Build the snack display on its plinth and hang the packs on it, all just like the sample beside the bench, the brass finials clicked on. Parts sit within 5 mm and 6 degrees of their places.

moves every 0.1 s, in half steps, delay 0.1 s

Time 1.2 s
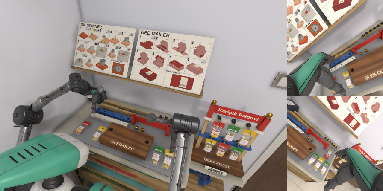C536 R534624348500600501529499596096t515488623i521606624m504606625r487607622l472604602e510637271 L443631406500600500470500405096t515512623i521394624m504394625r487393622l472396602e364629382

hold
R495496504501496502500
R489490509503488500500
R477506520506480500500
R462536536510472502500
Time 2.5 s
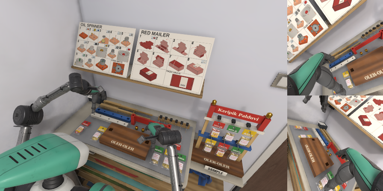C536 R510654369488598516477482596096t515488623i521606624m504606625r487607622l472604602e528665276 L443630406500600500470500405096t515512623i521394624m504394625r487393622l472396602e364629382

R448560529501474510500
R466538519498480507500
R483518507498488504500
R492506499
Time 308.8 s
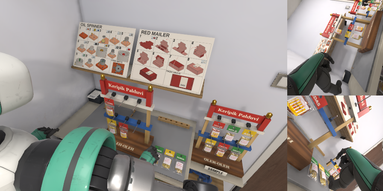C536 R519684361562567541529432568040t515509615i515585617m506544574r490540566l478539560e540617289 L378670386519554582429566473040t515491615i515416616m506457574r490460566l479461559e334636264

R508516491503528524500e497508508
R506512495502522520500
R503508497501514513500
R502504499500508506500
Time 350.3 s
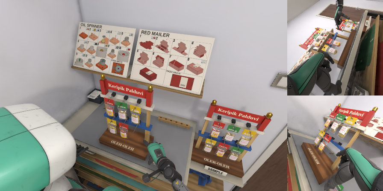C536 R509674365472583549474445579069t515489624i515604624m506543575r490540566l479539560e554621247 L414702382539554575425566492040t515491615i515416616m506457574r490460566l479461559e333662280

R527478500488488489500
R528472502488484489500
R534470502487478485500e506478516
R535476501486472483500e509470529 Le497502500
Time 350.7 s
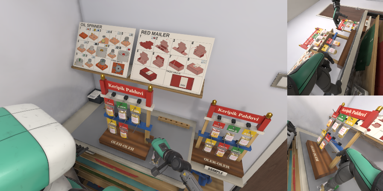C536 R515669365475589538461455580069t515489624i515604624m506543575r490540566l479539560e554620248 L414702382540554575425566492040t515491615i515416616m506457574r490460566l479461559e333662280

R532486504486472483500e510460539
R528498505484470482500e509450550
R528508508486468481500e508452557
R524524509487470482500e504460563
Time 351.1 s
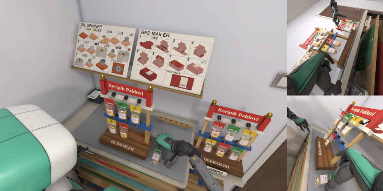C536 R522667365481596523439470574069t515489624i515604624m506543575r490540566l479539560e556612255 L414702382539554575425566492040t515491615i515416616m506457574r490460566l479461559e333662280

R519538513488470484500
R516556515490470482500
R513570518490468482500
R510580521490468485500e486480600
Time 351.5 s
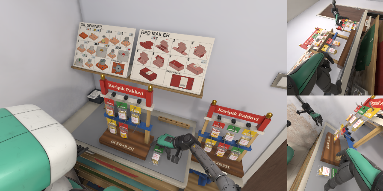C536 R527677367490599511421485559069t515489624i515604624m506543575r490540566l479539560e557604270 L414702382539554575425566492040t515491615i515416616m506457574r490460566l479461559e333662280

R505588524490470485500e476480612
R503582521491474487500e473496600
R500562516494482490500
R499534508496490493500
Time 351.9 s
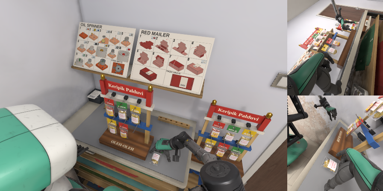C536 R528695372498600502409498541069t515489624i515604624m506543575r490540566l479539560e552602293 L414702382539554574425566492040t515491615i515416616m506457574r490460566l479461559e333662280

R501514502
R502502499500498500500
hold
hold
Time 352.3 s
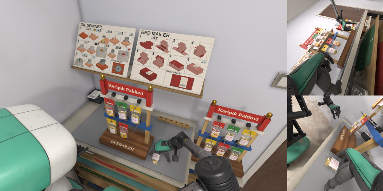C536 R528698372500600500408500538069t515489624i515604624m506543575r490540566l479539560e551604298 L414702381539554575425566492040t515491615i515416616m506457574r490460566l479461559e333662280

R504490499502500506500
R509486498505500509500e505502488
R507502499504500507500e502504499
R503522500e498510510
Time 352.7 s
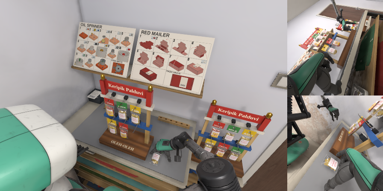C536 R529696372496600503408496538069t515489624i515604624m506543575r490540566l479539560e552604296 L414702382539554574425566492040t515491615i515416616m506457574r490460566l479461559e333662281

R503528500e496510511
R506528498500500500500e498512510
R512516495e500506503
R519506491t500502501i500497501
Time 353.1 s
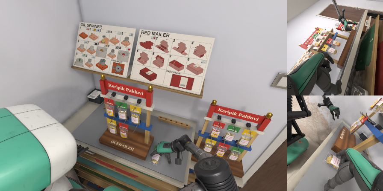C536 R530702372495600503408495538069t515489624i515604624m506543575r490540566l479539560e551606298 L414702382539554574425566492040t515491615i515416616m506457574r490460566l479461559e333662280

R523498490t500504501i500495501
R521496490t500505501i499500500
R507490496t500506501i500496501m500500499l500500499
R493482504t500501500i500497500l500499500
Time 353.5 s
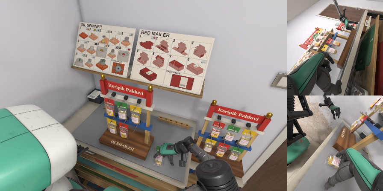C536 R535702370495600503408495538064t515493624i515602625m506543575r490540566l479539560e552607297 L414702382539554575425566492040t515491615i515416616m506457574r490460566l479461559e333662280

R480486507499500496500t499505500i500490501
R472496511498500494500t500508500i500489496r500500501
R472502511498500494500t500508500i500489492
R477502510498500494500i500497497l500501500
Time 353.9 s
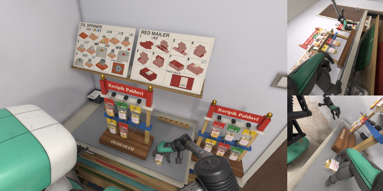C536 R530700372498600502408497538050t515501626i515588624m506543574r490540566l479538560e551604298 L414702382539554575425566492040t515491615i515416616m506457574r490460566l479461559e333662280

R487500506t500501497i500499496
Rt500502497
Rt500504493
Rt500504498i500498500r500500499
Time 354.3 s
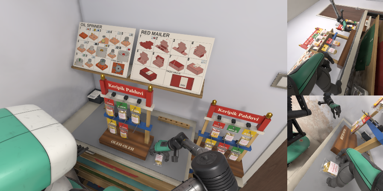C536 R528700373500600501408500538044t515505623i515585619m506543574r490540566l478539560e549602300 L414702382539554574425566492040t515491615i515416616m506457574r490460566l479461559e333662280

Rt500499500i500500499
R498500501500494500500t500501498i499500500
R498502501500488500500t498500497i500501500
R500510503500486500500t499501497
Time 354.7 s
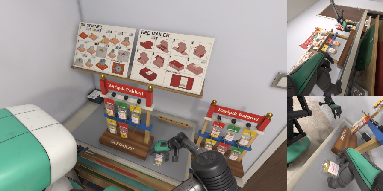C536 R528700373500600501406500535042t516507620i515585618m506543574r490540566l478539560e549603301 L414702382539554575425566492040t515491615i515416616m506457574r490460566l479461559e333662280

R500516503500486500500t500500498
R498522501498490501500e490510522
R500522500t500502497i500497496e487500522
R502520499t500505492i500495492e489498518
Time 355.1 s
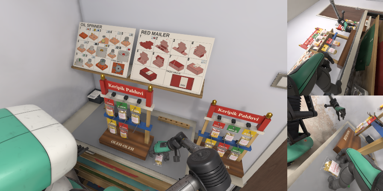C536 R528704374500600500404499527041t515508617i515585618m506543574r490540566l478539560e548605305 L414702382539554575425566492040t515491615i515416616m506457574r490460566l479461559e333662280

R500512500e491496514
R500510500502500499500t501505493i501496493e492496512
R501508502t501504496i501496496e492496512
R500508500t501505498i501495498e495500507
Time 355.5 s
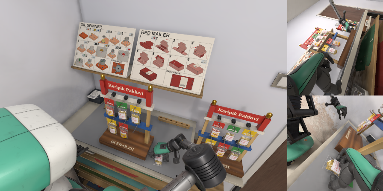C536 R528707374500600501404500527032t515514608i516579609m506543574r490540566l478539560e546604308 L414702382539554575425566492040t515491615i515416616m506457574r490460566l479461559e333662280

Rt500502500i500498501e497498505
Rt500504500i500496501m500500498r500501498l500500498
Ri500496500m500500497r500500497
Rm500500497r500500497l501500497
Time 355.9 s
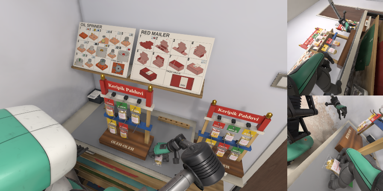C536 R528707374500600501404500527030t516515607i516578608m506543573r490540565l478540559e545604309 L414702381540554575425566492040t515491615i515416616m506457574r490460566l479461559e333662281

Rm500500497r500500497
R502502499m500500497l501501498
R502486499
R502462499m500501498r500501498l500501498
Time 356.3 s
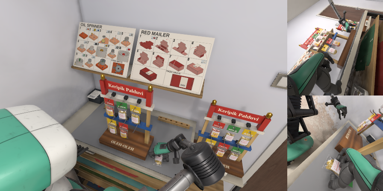C536 R528707374500600501404500527030t516516608i516578609m506543569r490540561l479540556e545604309 L414702381539554574425566492040t515491615i515416616m506457574r490460566l479461559e333662280

R503430497510502496500
R508412493520502493500t500505499i501495499m500501498r500501498l500500498
R516420491528502489500
R525438489531502486500t500507499i501494499m500500497r500501498l500501498
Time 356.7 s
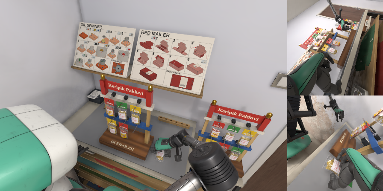C536 R529691373504599511404501528031t516515608i516578609m506544567r490541559l479541554e546594301 L414702382540554574425566492040t515491615i515416616m506457574r490460566l479461559e333662281

R533452489533502487500
R537462491533502487500m500500497r500501498l500501498
R542468490532502485500
R545472490532502485500
